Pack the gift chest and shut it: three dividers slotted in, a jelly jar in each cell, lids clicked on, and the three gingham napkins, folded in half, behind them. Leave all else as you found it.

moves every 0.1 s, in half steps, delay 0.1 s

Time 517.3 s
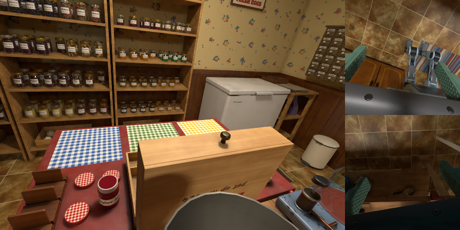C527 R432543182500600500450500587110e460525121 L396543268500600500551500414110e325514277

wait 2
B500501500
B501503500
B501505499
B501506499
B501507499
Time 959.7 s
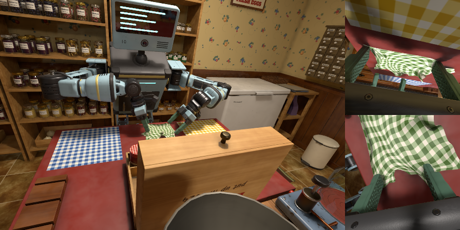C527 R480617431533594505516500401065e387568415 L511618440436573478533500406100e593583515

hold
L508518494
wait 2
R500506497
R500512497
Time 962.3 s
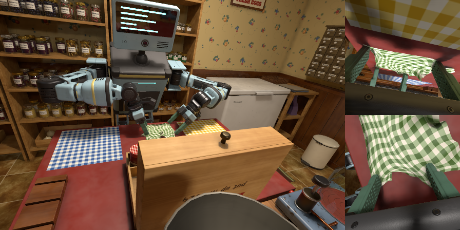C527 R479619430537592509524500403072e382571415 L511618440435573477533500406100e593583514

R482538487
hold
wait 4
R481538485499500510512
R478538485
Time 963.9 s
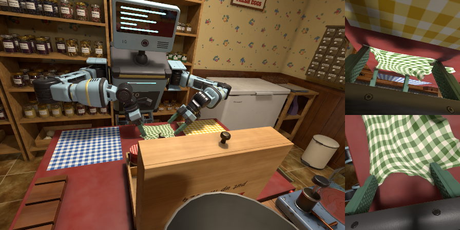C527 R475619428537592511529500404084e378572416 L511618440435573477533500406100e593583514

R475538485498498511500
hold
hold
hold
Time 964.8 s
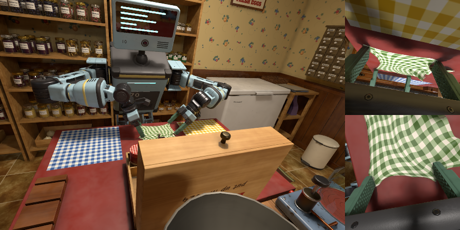C527 R473619427537592512532500405093e376573416 L511618440435573477533500406100e593583514

R465544484498494511500
R464544483498494511500
R464544483496494513500
R467544483
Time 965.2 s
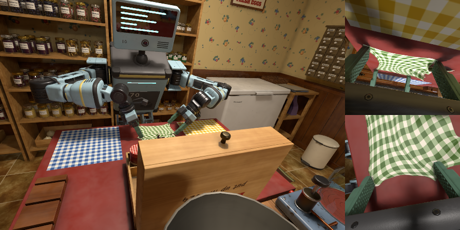C527 R471619426537592514535500406095e374573417 L511618440435573477533500406100e593583514

R470544483498496514500
hold
hold
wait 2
R475544485498500511506
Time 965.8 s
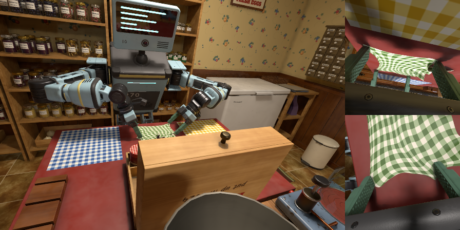C527 R469619426536592515537500407096e373573417 L511618440435573477533500406100e593583514

hold
R473544486
R473546486
R468546484498496514500
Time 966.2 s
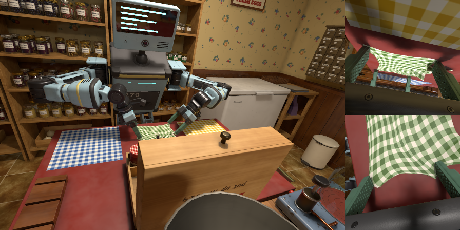C527 R469619425537592514537500407100e372573417 L511618440435573477533500406100e593583514

R467544483
R465546482
R467546483498498511500
R467546483
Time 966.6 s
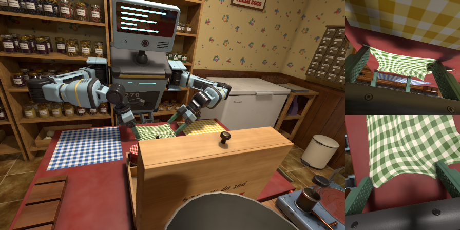C527 R467619424537592515538500408101e371574418 L511618440435572477533500406100e593583514

hold
R473544486498500514500
hold
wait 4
R483540489 L505516494
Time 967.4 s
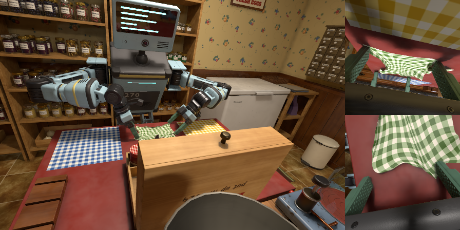C527 R466620424537592515539499408101e369574418 L511618440435573477533500406100e593583514

R490534490 L503514494
R497530494 L501510496
R501522496 L498504496
R504506496 L497488494
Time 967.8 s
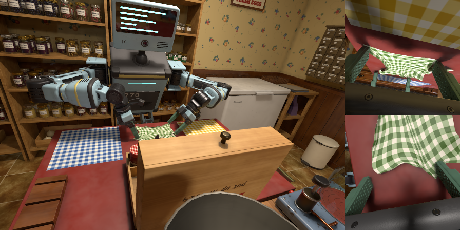C527 R466620424534593514539499408101e371573417 L511618440436574478533500406101e593583514

R504492496 L498474496
R504488498 L500480497
hold
L499500501
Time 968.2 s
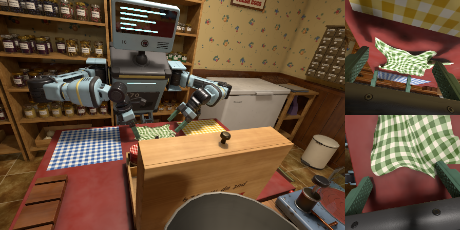C527 R467618423531594514539501408102e373572417 L511615439437574478534501406101e593581513

L500500500
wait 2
R499500501 L501502501
R497500503
hold
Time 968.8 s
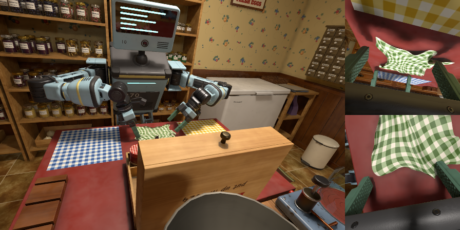C527 R467618424531594514539501408102e373572417 L511615440437575478534501406101e593581513

hold
L500500500
hold
R501498501500502500460 L503498500499502499460
R507494504501504501460 L507494495496506496460
R513486509502510504460 L514488491494512492460
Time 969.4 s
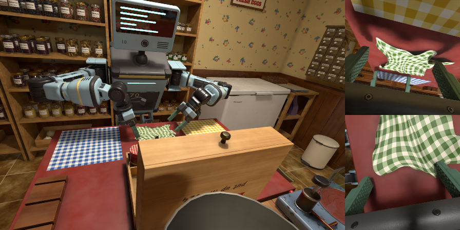C527 R467617424531594514538501407091e374571417 L512614440437575478532500405090e593581513

R520478513500516506460 L519482485492518488460
R525472517502518507460 L526478481489524485460
R528470520503520508473 L530474479487526482474
R531466520503524508500 L532472478485528481500
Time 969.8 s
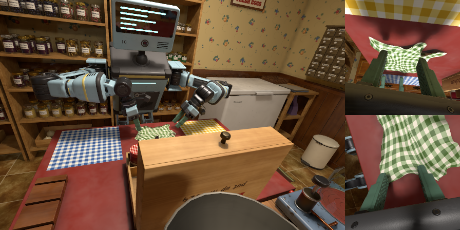C527 R471612427528595512526504404033e381566415 L517610436442579482517490402033e591578509

R532466521503524508500 L533472476486530479500
R531466523503524508500 L533472476486530479500
R531466520502524507500e545460504 L534470475485528481500
R528468520502522507500 L532472475487526482500
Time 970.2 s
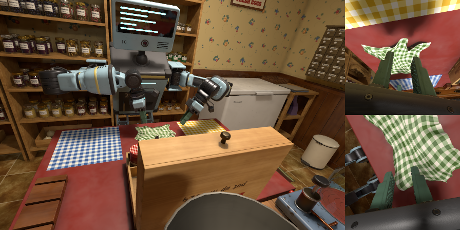C527 R478605431525596509510507401028e389561415 L523604431450585485495480402028e590575504

R526470519502520507500 L527474479489524482500
R522476515502516507500 L522482482491520486500
R516482509502512504500 L515486487493514490500
R509490508501506501500 L511492494495508493500
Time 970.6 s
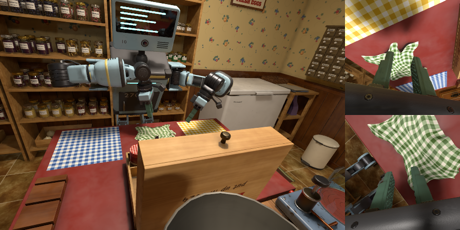C527 R483599435520598507494508401028e398554416 L529598426458590486475474407028e588571500

hold
hold
hold
R503502500499502501500 L503500497499506499500
R506506503500504503500 L505500494497512497500e497494494
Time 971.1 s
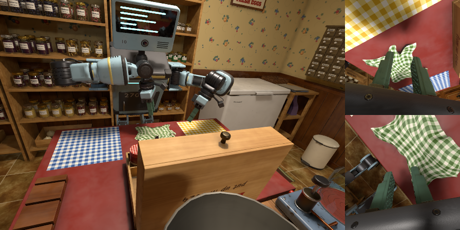C527 R484597436520598507491509401028e399552417 L531597426460591486470473409028e587571499

R510508507500504503500 L510498490494518495500e495490493
R513510507500504503500 L512498487491524495500
R516512509499506504500 L514498485490528493500
R517514511499508504500 L518500484490532490500
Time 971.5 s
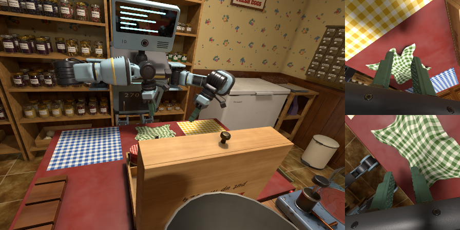C527 R486599437518598506488508401028e402552417 L533597424461591487457470415028e586569498

R517512511499508504500 L516496482488534489500
R516512509499508504500 L516496482488534489500
R516512509499508504500 L516496482488532492500
R517514511499508504500 L518496484488532492500
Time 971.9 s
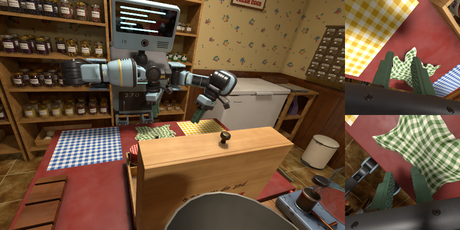C527 R491602439514599504481507402028e409552418 L537596419465593489433467434028e584569493

R517514511499508504500 L518498484490534490500
R516512512499508504500 L518498481490534490500
R515512511500508506500 L515496481488534489500
R517514511500508506500 L515496484488534489500
